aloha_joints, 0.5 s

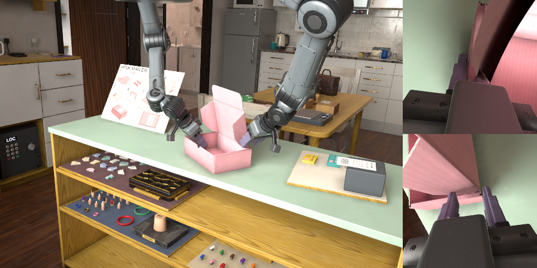R joints 49 48 -113 92 -9 11 32, 314 -125 107, 0 72 -69, 100 -1 0, 41. L joints 25 25 -123 84 54 -61 71, 263 117 29, 63 3 -78, -1 -100 -4, 14. Torso joints 646. Base. Camera -425 -1088 509, 47 83 -30, 88 -48 4
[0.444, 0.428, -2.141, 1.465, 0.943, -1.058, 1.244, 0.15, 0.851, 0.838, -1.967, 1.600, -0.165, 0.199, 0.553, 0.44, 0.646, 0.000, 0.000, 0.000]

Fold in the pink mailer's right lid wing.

[0.439, 0.399, -2.157, 1.421, 0.980, -1.079, 1.230, 0.04, 0.929, 0.775, -1.952, 1.615, -0.272, 0.209, 0.700, 0.44, 0.645, 0.000, 0.000, 0.000]
